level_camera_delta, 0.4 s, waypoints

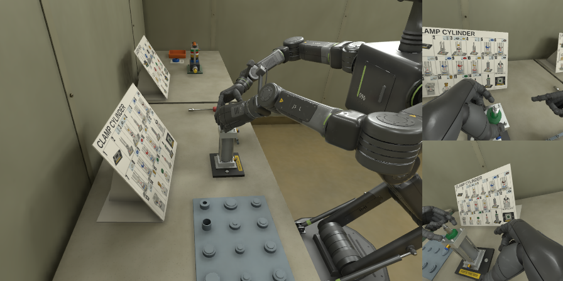R 88 469 972, 8 53 -85, -100 0 -9, 71, tips 15 -12 123, 16 103 125, 6 44 76, -9 40 66, -21 39 59. L 68 429 817, -3 74 67, 99 -4 9, 28, tips 15 -17 125, 15 -77 126, 7 -44 74, -10 -41 66, -21 -39 60. Base. Camera 614, 1 53 85, 100 -2 0

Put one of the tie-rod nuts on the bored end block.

R502507501510503498492t500508502i500493501m500500497r500500500l499500500 L502491481500501502501t500500500i500500500m500500500r500500500l500500500 B501500500
